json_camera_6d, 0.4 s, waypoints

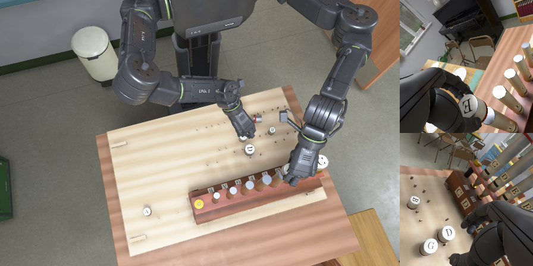R 151 -16 1052, 0 33 94, 71 67 -24, 40, tips 12 13 104, 20 65 105, 6 66 105, -8 34 55, -18 33 50. L 241 99 803, 1 33 94, 24 -92 32, 29, tips 12 -18 104, 20 -60 105, 5 -60 105, -8 -35 47, -18 -35 43. Base. Camera 1133, -1 -33 -94
{"right": {"position": [0.151, -0.016, 1.052], "rotation": [0.709, -0.666, 0.232, 0.705, 0.668, -0.237], "gripper": 0.040, "thumb": [0.012, 0.013, 0.104], "index": [0.020, 0.065, 0.105], "middle": [0.006, 0.066, 0.105], "ring": [-0.008, 0.034, 0.055], "little": [-0.018, 0.033, 0.050]}, "left": {"position": [0.241, 0.099, 0.803], "rotation": [-0.971, -0.223, 0.087, 0.240, -0.917, 0.320], "gripper": 0.029, "thumb": [0.012, -0.018, 0.104], "index": [0.020, -0.060, 0.105], "middle": [0.005, -0.060, 0.105], "ring": [-0.008, -0.035, 0.047], "little": [-0.018, -0.035, 0.043]}, "base": [0.000, 0.000, 0.000]}

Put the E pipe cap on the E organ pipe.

{"right": {"position": [0.150, -0.016, 1.052], "rotation": [0.709, -0.666, 0.231, 0.705, 0.668, -0.237], "gripper": 0.040, "thumb": [0.012, 0.013, 0.104], "index": [0.020, 0.065, 0.105], "middle": [0.006, 0.066, 0.105], "ring": [-0.008, 0.033, 0.055], "little": [-0.018, 0.033, 0.050]}, "left": {"position": [0.240, 0.105, 0.819], "rotation": [-0.971, -0.226, 0.079, 0.240, -0.916, 0.323], "gripper": 0.014, "thumb": [0.016, -0.050, 0.092], "index": [0.017, -0.042, 0.099], "middle": [0.005, -0.044, 0.099], "ring": [-0.009, -0.036, 0.047], "little": [-0.018, -0.035, 0.043]}, "base": [0.000, 0.000, 0.000]}
